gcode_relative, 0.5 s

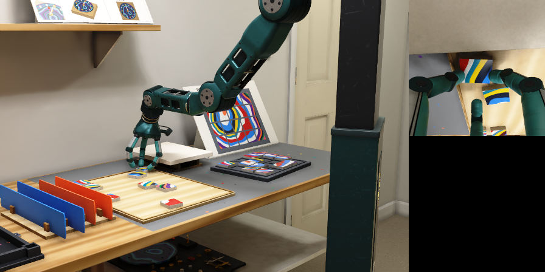R 596 -187 37, 10 20 -98, -54 83 11, 46, tips 0 -29 153, 25 14 153, -32 18 152. Base. Camera -233 1374 479, 35 -92 -19, -93 -36 0

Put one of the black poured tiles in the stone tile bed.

G91 G1 X0.7 Y-0.1 Z50.2 A0.0 B0.0 C0.0 S30.9
